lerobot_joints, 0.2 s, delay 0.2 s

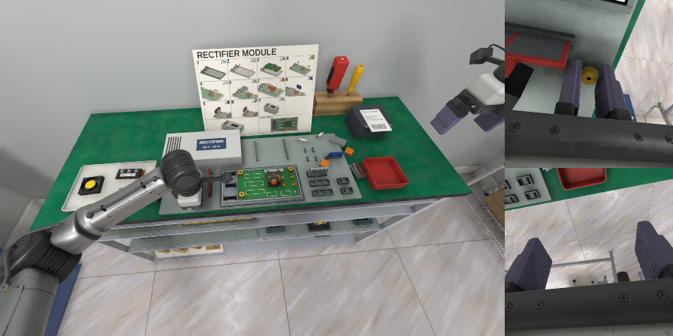R joints 102 68 -82 87 94 -109 20, 506 -495 282, 0 0 -100, 0 -100 0, 94. L joints 59 34 -67 107 67 -102 156, 487 137 33, 0 0 -100, -100 0 0, 19. Torso joints 280. Camera 230 -6 587, 55 -5 -84, -9 -100 0
{"right_j1.pos": 101.9, "right_j2.pos": 67.7, "right_j3.pos": -82.3, "right_j4.pos": 86.6, "right_j5.pos": 93.5, "right_j6.pos": -108.9, "right_j7.pos": 19.8, "right_grip.pos": 100, "left_j1.pos": 59.3, "left_j2.pos": 33.6, "left_j3.pos": -66.5, "left_j4.pos": 107.1, "left_j5.pos": 66.9, "left_j6.pos": -101.9, "left_j7.pos": 155.9, "left_grip.pos": 20, "t1.pos": 280.2}

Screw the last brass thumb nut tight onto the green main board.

{"right_j1.pos": 101.8, "right_j2.pos": 67.7, "right_j3.pos": -82.3, "right_j4.pos": 86.6, "right_j5.pos": 93.5, "right_j6.pos": -108.9, "right_j7.pos": 19.8, "right_grip.pos": 100, "left_j1.pos": 60.2, "left_j2.pos": 33.7, "left_j3.pos": -66.4, "left_j4.pos": 107.4, "left_j5.pos": 67.9, "left_j6.pos": -102.4, "left_j7.pos": 156.3, "left_grip.pos": 0, "t1.pos": 280.6}
